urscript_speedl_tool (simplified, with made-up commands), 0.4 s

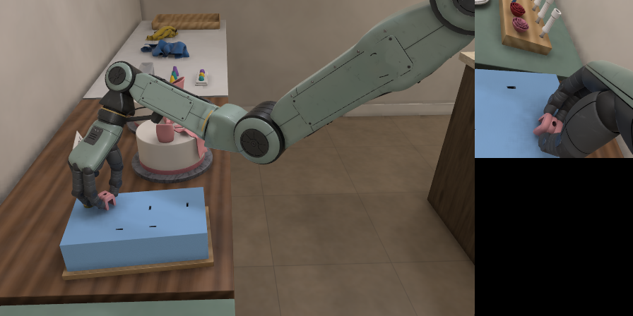R -301 540 743, 0 100 0, -57 0 -82, 25, tips 20 34 149, 31 78 150, 8 78 150, -13 48 75. Base. Camera 1523, 0 51 86, 100 1 0

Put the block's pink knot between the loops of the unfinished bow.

speedl(in_tool([-0.055, -0.140, -0.098, 0.00, 0.01, 0.38]), a=5)
rq_move(233)
set_thumb([0.000, 0.000, 0.000])
set_index([0.000, 0.000, 0.000])
set_middle([0.000, 0.000, 0.000])
set_ring([0.000, 0.003, -0.008])
set_base([0.000, 0.000, 0.000])
